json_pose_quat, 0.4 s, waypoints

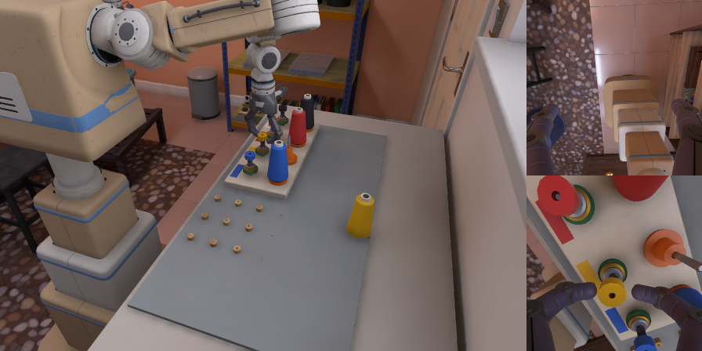R 251 -449 940, 0 0 -100, -47 -88 0, 35, tips 0 -26 130, 0 26 130. L 454 134 1057, 0 0 -100, 0 -100 0, 126, tips 0 75 146, 0 -74 147. Base. Camera -581 -748 1480, 75 27 -60, 34 -94 0
{"right": {"position": [0.251, -0.449, 0.940], "rotation": [0.001, -0.970, 0.244, 0.002], "gripper": 0.035, "thumb": [0.000, -0.026, 0.130], "index": [0.000, 0.026, 0.130]}, "left": {"position": [0.454, 0.134, 1.057], "rotation": [0.001, -1.000, 0.002, -0.002], "gripper": 0.126, "thumb": [0.000, 0.075, 0.146], "index": [0.000, -0.074, 0.147]}, "base": [0.000, 0.000, 0.000]}

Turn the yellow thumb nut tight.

{"right": {"position": [0.252, -0.448, 0.940], "rotation": [0.003, -0.983, -0.182, 0.001], "thumb": [0.000, -0.027, 0.130], "index": [0.000, 0.025, 0.130]}, "base": [-0.001, 0.000, 0.000]}
